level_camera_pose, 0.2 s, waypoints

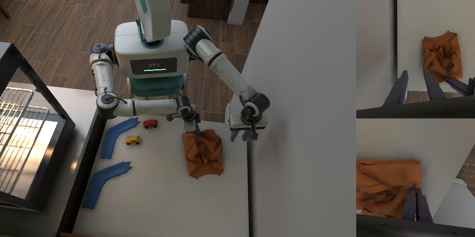R 116 1073 530, 32 95 -3, 4 1 100, 4. L 267 898 420, 0 100 0, -100 0 -7, 40. Base. Camera 1829, 1 87 50, 100 -1 0
R529768383532595497504501600004 L567724355500600500400500493040 B500500500

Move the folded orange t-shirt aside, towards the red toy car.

R531768386534594496510500599000
